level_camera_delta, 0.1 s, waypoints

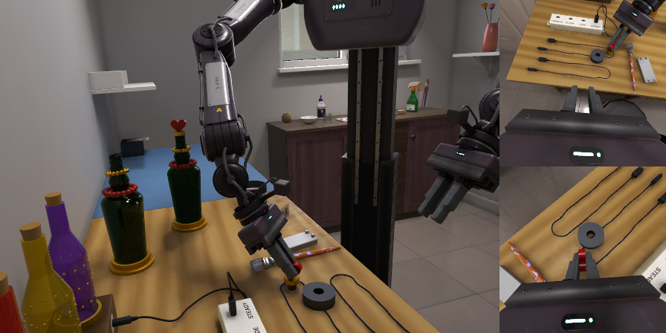R 60 385 627, 52 82 -23, -39 0 -92, 11. L 302 265 588, -61 77 -20, -31 0 95, 20. Base. Camera 429, -2 27 96, 100 6 0

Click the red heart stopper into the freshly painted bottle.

R499500500501500499489 L500500500500500499500 B500500500
